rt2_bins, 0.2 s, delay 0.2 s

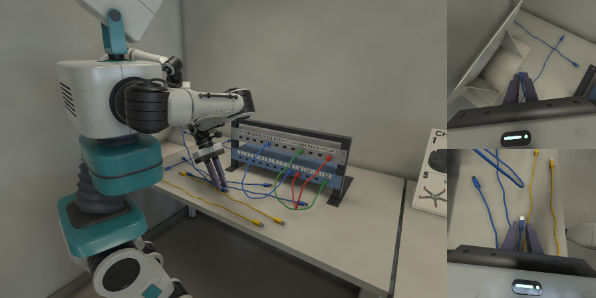R 393 -51 22, 7 -50 -86, -99 -14 0, 23. L 429 331 250, 28 41 -87, 82 -57 0, 13. Base. Camera -152 -754 530, 58 73 -36, 78 -62 0

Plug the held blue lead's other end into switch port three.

0 128 128 128 128 128 128 255 128 128 128 128 128 128 254 128 128 128
